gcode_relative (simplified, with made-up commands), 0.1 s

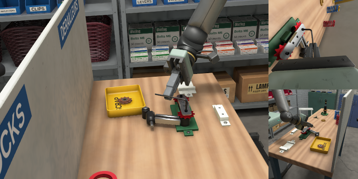R 564 4 87, 46 74 -49, 26 42 87, 3. Camera 662 825 529, 0 -89 -46, -100 4 -6

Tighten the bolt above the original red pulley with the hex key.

G91 G1 X3.3 Y3.6 Z-0.2 A0.0 B-0.2 C2.4 S0.0
